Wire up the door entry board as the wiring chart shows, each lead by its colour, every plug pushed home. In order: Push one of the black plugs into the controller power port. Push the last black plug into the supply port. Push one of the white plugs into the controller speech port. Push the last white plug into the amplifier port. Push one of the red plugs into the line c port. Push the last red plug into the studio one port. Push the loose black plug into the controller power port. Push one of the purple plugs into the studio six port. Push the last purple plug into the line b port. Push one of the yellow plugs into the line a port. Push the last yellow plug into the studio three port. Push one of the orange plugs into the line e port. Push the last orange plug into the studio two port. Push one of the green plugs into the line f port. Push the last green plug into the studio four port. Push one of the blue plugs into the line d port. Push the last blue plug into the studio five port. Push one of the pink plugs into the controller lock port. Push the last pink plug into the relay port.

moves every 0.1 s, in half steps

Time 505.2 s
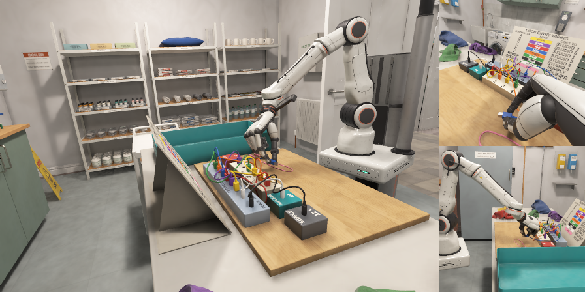C517 R545576466520591463418494443001t523551675i523582677m510564590r485561580l469559572e640462523

hold
hold
R499488498501502502500
R497476497503502505500
R494468494505502512500
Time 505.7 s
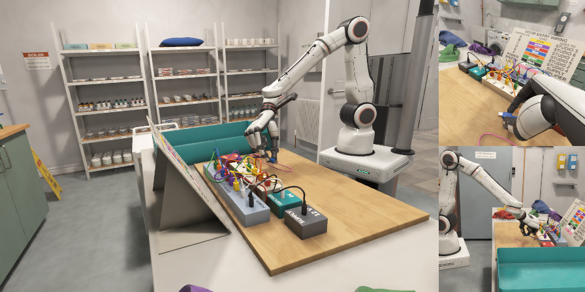C517 R544574465518591463418493443001t523551675i523582677m510564590r485561580l469559572e642462523

R491466489506504521500
R488464484510506528500
R483462480513506533500
R481464480515508534500
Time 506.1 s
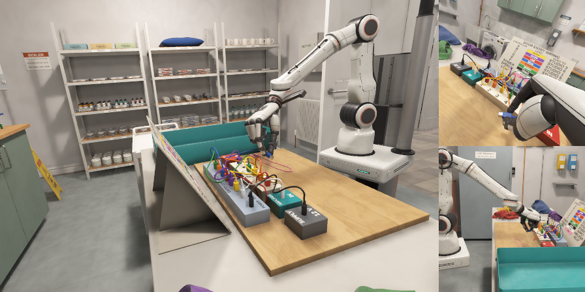C517 R540566462499595470418481445001t523551675i523582677m510564590r485561580l469559572e652461524

R481468480518510537500
R482470482520510536500
R482474482522510532500
R481476481523512528500
